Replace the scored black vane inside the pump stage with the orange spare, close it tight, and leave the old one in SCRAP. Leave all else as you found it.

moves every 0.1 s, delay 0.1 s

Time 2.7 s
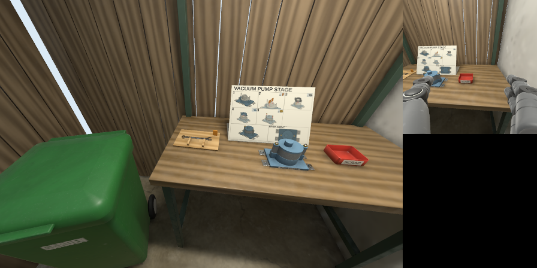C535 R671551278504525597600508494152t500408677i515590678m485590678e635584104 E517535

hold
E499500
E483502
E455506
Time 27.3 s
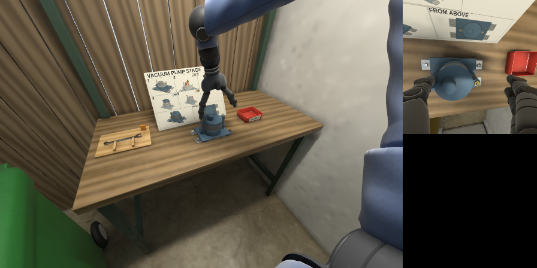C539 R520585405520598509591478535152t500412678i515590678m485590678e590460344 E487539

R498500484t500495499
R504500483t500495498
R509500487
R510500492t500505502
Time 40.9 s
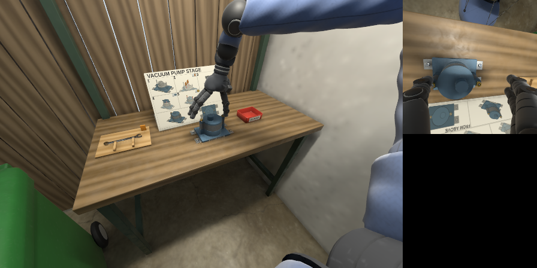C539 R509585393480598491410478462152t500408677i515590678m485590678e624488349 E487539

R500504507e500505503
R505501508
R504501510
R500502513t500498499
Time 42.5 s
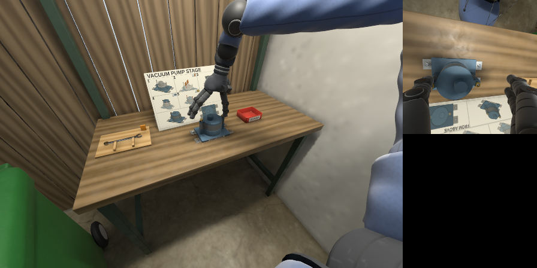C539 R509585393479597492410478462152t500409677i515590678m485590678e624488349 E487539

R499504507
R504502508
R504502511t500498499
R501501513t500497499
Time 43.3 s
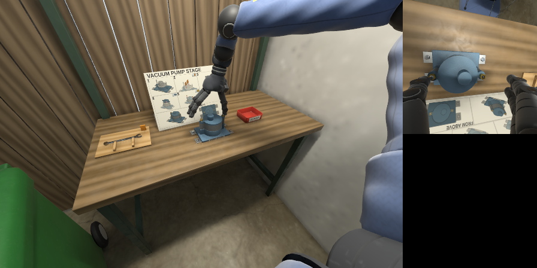C539 R508586400480598491410478462152t500402674i515590678m485590678e620488351 E487539

R491495503t500508504
R496492505t500509504e496497500
R508488497
R518487486t500500499
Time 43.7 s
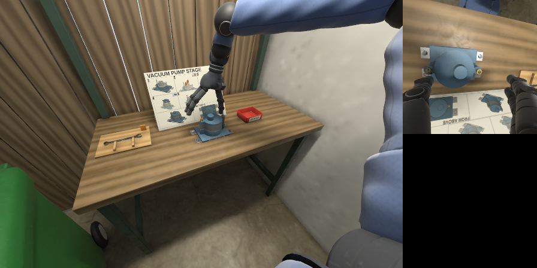C539 R507583401480598491410478462152t500411678i515590678m485590678e620486350 E487539

R512496476t500498499
R499507473t500497499
R492510486
R493507501e496502505
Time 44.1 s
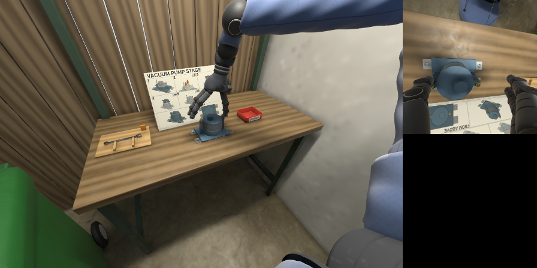C539 R509584393479597492410478462152t500408677i515590678m485590678e624488349 E487539

R499503507
R504501508
R504502511t500499499
R500501514t500498499
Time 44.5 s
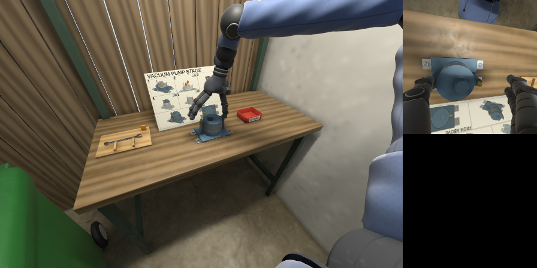C539 R510586396480598491409478464152t500407676i515590678m485590678e623489350 E487539

R494499512t500501500
R490498509t500504501
R489498504t500506502
R489497500t500507503
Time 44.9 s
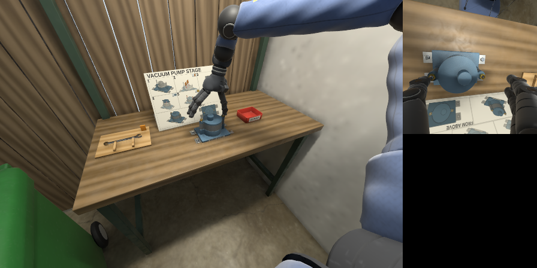C539 R507586400480598491410478462152t500403674i515590678m485590678e620488352 E487539

R491494503t500508504
R496492505t500509504
R509489497t500504502e509497492
R519487486t500499500
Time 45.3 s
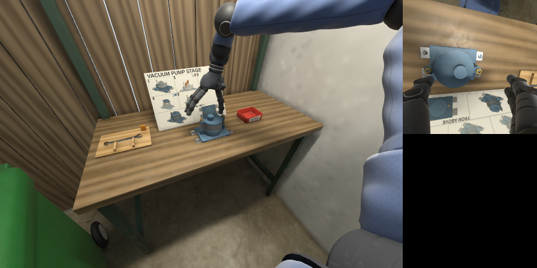C539 R507583401480598491410478462152t500411678i515590678m485590678e620487351 E487539

R511495475t500497499
R498506473
R492510487
R493508501
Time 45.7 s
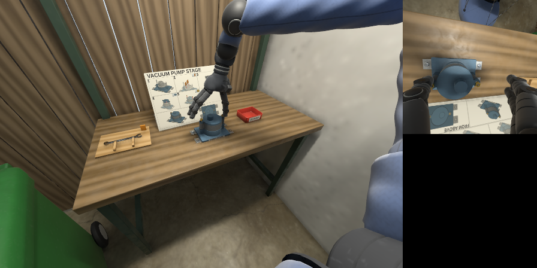C539 R509584393479597492410478462152t500408677i515590678m485590678e624488349 E487539

R499504507
R505501508
R504501511t500497499e502502500
R500500514e498500502
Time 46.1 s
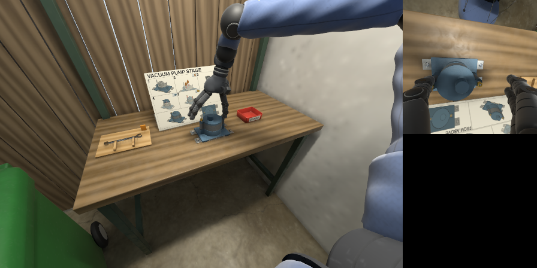C539 R510586396480598491409478464152t500407676i515590678m485590678e623489350 E487539

R494499513e494500504
R490499509
R489498503t500505502
R489496500t500507503
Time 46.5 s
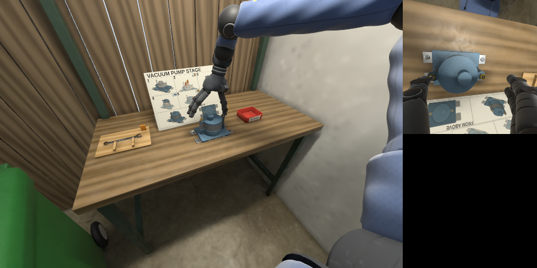C539 R508586400480598491410478462152t500402674i515590678m485590678e620488351 E487539

R491494503t500508503
R496492505t500509504
R512489499t500505502
R525487491t500499500
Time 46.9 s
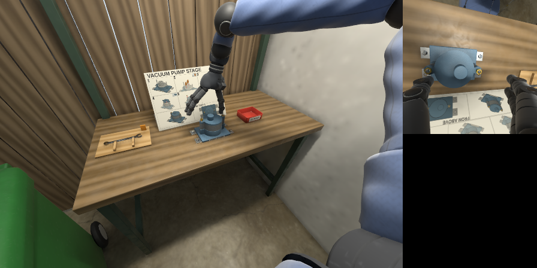C539 R508583401480598491410478462152t500411678i515590678m485590678e620487351 E487539

R519490491
R506496496
hold
hold
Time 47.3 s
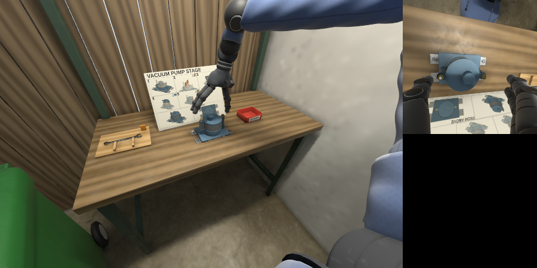C539 R513581399479597491411477462152t500408677i515590678m485590678e624487348 E487539

R492504484e502500499
R487508471
R488508482
R492507500
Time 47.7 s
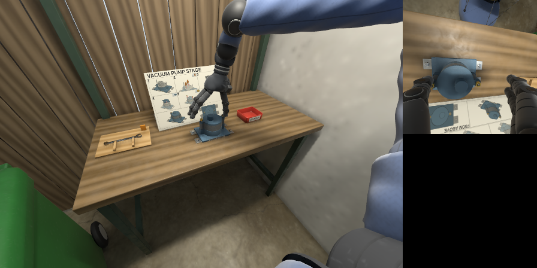C539 R509584393480598492410478462152t500408677i515590678m485590678e624488349 E487539

R499505508
R504502509
R504501512t500497498
R501501514t500495498
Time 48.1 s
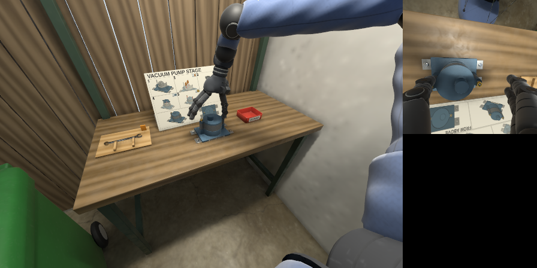C539 R510586396480598491409478465152t500410677i515590678m485590678e623489350 E487539

R494500514t500496498
R489499510t500501501
R488497504t500505502
R489496500t500507503
